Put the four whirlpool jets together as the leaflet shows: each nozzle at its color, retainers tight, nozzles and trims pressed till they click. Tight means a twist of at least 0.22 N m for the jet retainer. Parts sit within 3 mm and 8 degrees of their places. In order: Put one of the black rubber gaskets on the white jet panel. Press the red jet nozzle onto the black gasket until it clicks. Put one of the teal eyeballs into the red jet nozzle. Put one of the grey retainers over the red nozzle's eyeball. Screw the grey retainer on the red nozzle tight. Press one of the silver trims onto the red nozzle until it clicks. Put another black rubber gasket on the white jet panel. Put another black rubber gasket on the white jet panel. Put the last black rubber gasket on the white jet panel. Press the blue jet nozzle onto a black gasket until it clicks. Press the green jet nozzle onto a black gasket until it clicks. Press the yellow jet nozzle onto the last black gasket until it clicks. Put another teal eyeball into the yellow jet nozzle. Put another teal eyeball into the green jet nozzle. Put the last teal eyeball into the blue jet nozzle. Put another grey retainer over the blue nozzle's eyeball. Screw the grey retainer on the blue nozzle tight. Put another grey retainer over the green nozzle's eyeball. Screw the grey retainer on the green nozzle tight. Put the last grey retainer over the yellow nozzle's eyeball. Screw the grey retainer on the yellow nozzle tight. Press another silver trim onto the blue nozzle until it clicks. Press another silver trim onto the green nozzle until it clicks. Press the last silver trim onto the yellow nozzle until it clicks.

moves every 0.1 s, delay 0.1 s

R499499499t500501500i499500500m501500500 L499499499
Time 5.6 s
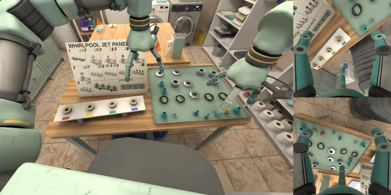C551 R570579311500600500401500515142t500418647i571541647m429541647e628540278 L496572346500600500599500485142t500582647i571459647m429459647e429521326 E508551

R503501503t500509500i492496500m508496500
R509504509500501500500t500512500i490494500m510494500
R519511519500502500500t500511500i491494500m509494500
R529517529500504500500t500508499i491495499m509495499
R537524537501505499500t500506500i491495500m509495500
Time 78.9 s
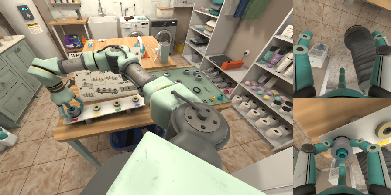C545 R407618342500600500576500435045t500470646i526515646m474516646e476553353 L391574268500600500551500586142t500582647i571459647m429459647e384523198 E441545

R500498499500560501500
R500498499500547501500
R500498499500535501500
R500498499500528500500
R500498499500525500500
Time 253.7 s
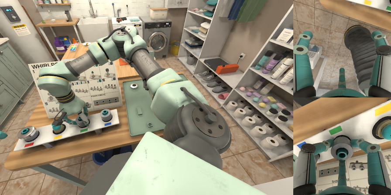C545 R424617327500600500423500564044t500469646i526515647m475515646e485538357 L391574268500600500551500586142t500582647i571459647m429459647e384523198 E441545

R501498499501567500500
R500498499500568500500
R500498499500568501500
R500498499500568501500
R500498499501568500500
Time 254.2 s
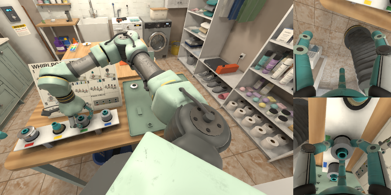C545 R424617327500600500506500600044t500469646i526515647m475514646e486542358 L391574268500600500551500586142t500582647i571459647m429459647e384523198 E441545

R500498499500568500500
R500498499500568500500e499517501
R500498500500568500500
R500498500500568500500
R500498500501569500500
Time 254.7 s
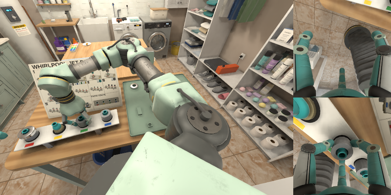C545 R424618327500600500585500553044t500469646i525516647m474515646e486548359 L391574268500600500551500586142t500582647i571459647m429459647e384524199 E441545

R500498500501569500500
R500498500501569500500
R500498500500568500500
R500498500500568501500
R501498500500568501500
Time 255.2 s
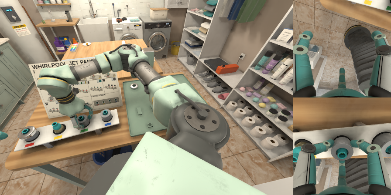C545 R424618327500600500592500461044t500470646i525516647m474515646e486554359 L391574268500600500551500586142t500582647i571459647m429459647e384524199 E441545

R501498500500566500500
R501498500500554500500
R501498500500541500500
R501498500500530500500
R501498500500525500500
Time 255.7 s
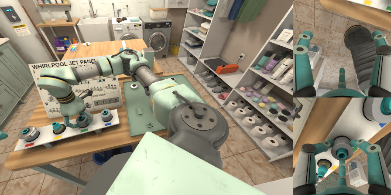C545 R424618327500600500538500408044t500470646i525516647m474515646e487559359 L391574268500600500551500586142t500582647i571459647m429459647e384524199 E441545

R501498500500523500500
R501498500500523500500
R501498500500523500500
R501498500500523500500i481489491m518490492
R501498500500523500500
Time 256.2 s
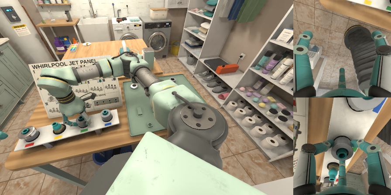C545 R424618327500600500506500400044t500470646i525516647m475515646e487562359 L391574268500600500551500586142t500582647i571459647m429459647e384524199 E441545

R501498500500523500500
R501498500501523500500
R501498499501522500500
R501498499500522500500
R501498499500523500500i479490491m517487492
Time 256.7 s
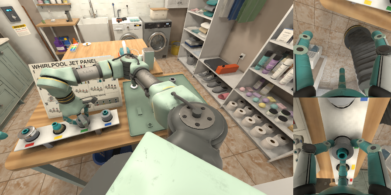C545 R424618327500600500474500403044t500471646i527516647m476517646e487564359 L391574268500600500551500586142t500582647i571459647m429459647e384524198 E441545

R502498499500523500500
R502498499500523500500i477492491m515486493
R502498499500519500500
R501498499500514500500i476495491m513483493
R501499499500500500500
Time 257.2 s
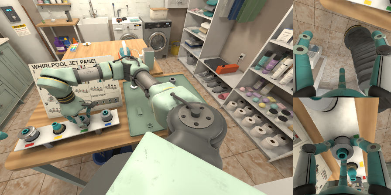C545 R424618327500600500448500415044t500471646i528513647m477519646e487566358 L391574268500600500551500586142t500582647i571459647m429459647e384524198 E441545

Ri475497491m512481492
hold
Ri475497491m512481493
hold
Rt500513495i477496491m513484493
R500498500t500506498i489497497m507492497
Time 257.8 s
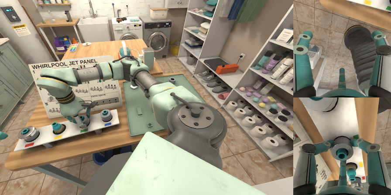C545 R424618327500600500450500413044t500471646i527514647m476518646e486566358 L391574268500600500551500586142t500582647i571459647m429459647e384524199 E441545

R500497500t500499500i500500501m501500500
Rt500498500i501501500m499501500
R501497499t500497500i502502500m497501500
Rt500497500i502502499m496501500
Rt500493500i506505499m492502500
R501492499i505504499m493501500
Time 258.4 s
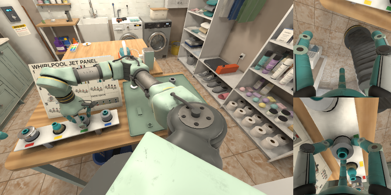C545 R424617327500600500449500414052t500466646i530516647m473520647e487566358 L391574268500600500551500586142t500582647i571459647m429459647e384524198 E441545

R501482499i503503500m495500500
R505468502t500498500m497499500
R511457506500498500500
R525458516500496500500
R540470526500494500500
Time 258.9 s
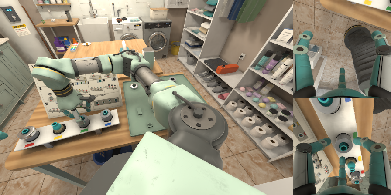C545 R426608328500600500450500413063t500461646i534520647m466520647e487561359 L391574268500600500551500586142t500582647i571459647m429459647e384524198 E441545

R553483535500493500500
R559492540500492500500
R561495541500491500500
R561496541500491500500
R561497540500491500500
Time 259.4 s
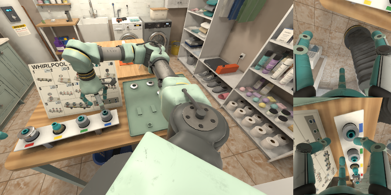C545 R447602343499600500460500409063t500461646i534520647m466520647e509555366 L391574268500600500551500586142t500582647i571459647m429459647e384524198 E441545

R562499539500491499500
R562501539500491499500
R562503539500491499500
R560505540501491500500
R559506542501491500500
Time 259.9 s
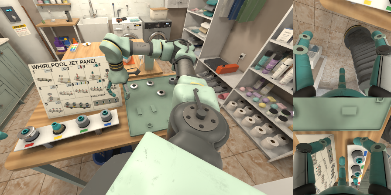C545 R472602360500600500472499404063t500461646i534520647m466520647e539553367 L391574268500600500551500586142t500582647i571459647m429459647e384524198 E441545

R557507544501491500500
R556508546500491500500
R555509547500491499500
R555509547501491499500
R555509547501491500500
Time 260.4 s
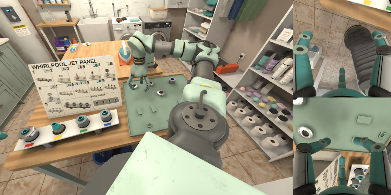C545 R497607380500600499485499401063t500461646i534520647m466520647e564553359 L391574268500600500551500586142t500582647i571459647m429459647e383524198 E441545

R556509547501491500500
R556510546501491500500
R556510545501491500500
R556511545501491500500
R557511545501491500500
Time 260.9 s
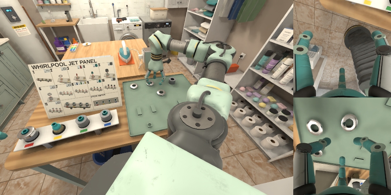C545 R519611400499600500498500400063t500461646i534520647m466520647e573552354 L391574268500600500551500586142t500582647i571459647m429459647e383524198 E441545

R556511544501491500500
R557512544501491499500
R556512543501491499500
R554512541501491499500
R547510535501492500500
